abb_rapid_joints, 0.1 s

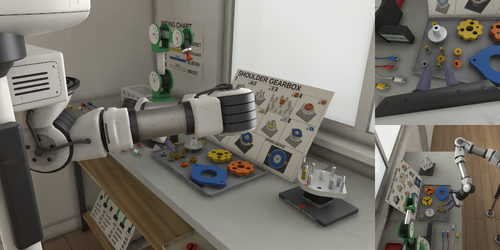R joints 42 97 -102 137 -139 78 96, 685 160 67, 68 10 -73, 16 -99 2, 30. Torso joints 580. Base. Camera -10 -605 538, 67 65 -36, 69 -72 0
MoveAbsJ [41.9,96.8,-102.4,137.2,-139.1,78.1,95.7], vmax, fine, tool0;
g_MoveTo 29.7;
Set_torso [580.4];
Set_base [0.0,0.0,0.0];

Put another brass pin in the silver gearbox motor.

MoveAbsJ [41.7,95.5,-104.0,134.1,-140.5,75.3,94.0], vmax, fine, tool0;
Set_base [-0.1,0.3,0.0];
